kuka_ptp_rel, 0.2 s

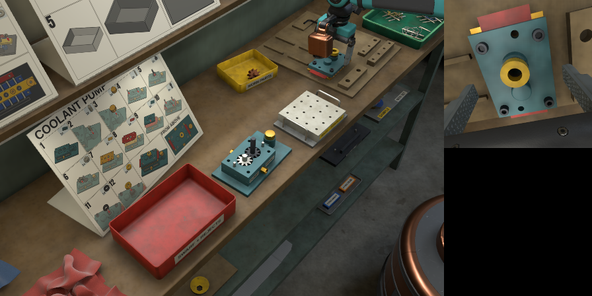R joints 18 7 97 0 76 -93, 689 -199 61, 0 0 -100, -97 25 0, 104. Camera 455 1112 961, 30 -63 -72, -90 -43 -1

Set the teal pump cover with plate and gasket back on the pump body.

PTP_REL {A1 0.04, A2 0.28, A3 1.37, A4 0.00, A5 -1.65, A6 -0.04}
